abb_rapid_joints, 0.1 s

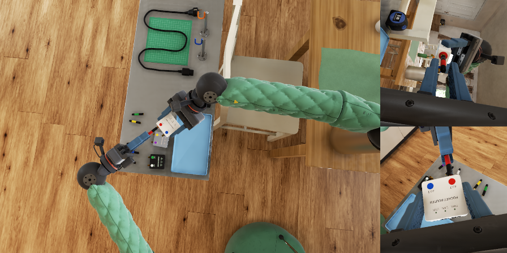R joints 81 35 -83 77 -61 56 -62, 961 -65 220, 9 75 -66, 99 -3 11, 57. L joints 49 9 -18 63 106 -80 -164, 980 13 219, -3 -100 -3, -4 -3 100, 17. Torso joints 684. Camera 816 -46 1028, 12 -9 -99, -63 -77 -1
T_ROB_R: MoveAbsJ [81.3,35.0,-82.6,77.0,-60.9,55.8,-61.6], vmax, fine, tool0;
T_ROB_R: g_MoveTo 57.3;
T_ROB_L: MoveAbsJ [49.1,9.0,-18.3,63.3,105.6,-79.9,-163.6], vmax, fine, tool0;
T_ROB_L: g_MoveTo 17.3;
Set_torso [684.0];

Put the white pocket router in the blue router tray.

T_ROB_R: g_MoveTo 47.3;
T_ROB_L: MoveAbsJ [49.1,9.1,-18.6,63.4,105.9,-79.9,-157.2], vmax, fine, tool0;
T_ROB_L: g_MoveTo 22.3;
